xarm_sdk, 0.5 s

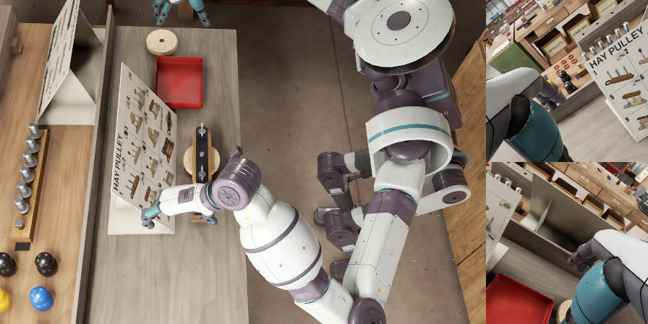R 726 -245 268, -1 0 -100, 100 0 -1, 119, tips 21 -14 152, 30 130 154, 6 130 155. L 683 438 315, -1 0 -100, -100 0 1, 119, tips 22 14 152, 30 -130 154, 6 -130 154. Base. Camera 632 985 1507, -7 -51 -86, -100 -1 8
right.set_servo_cartesian([726.1, -245.2, 268.2, -179.7, -0.2, 90.0])
right.set_gripper_position(850)
right.move_thumb(21.2, -13.5, 151.9)
right.move_index(29.9, 129.6, 153.6)
right.move_middle(5.7, 130.2, 154.5)
left.set_servo_cartesian([683.0, 437.9, 314.8, 179.7, 0.2, -90.0])
left.set_gripper_position(850)
left.move_thumb(21.5, 13.7, 151.9)
left.move_index(29.9, -129.7, 153.6)
left.move_middle(5.8, -130.2, 154.5)
base.move(0.0, 0.0, 0.0)

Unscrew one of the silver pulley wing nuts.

right.set_servo_cartesian([722.7, -241.9, 271.7, -180.0, 0.0, 90.0])
left.set_servo_cartesian([679.4, 441.4, 316.1, 180.0, 0.0, -90.0])
base.move(-71.0, 65.3, 1.9)
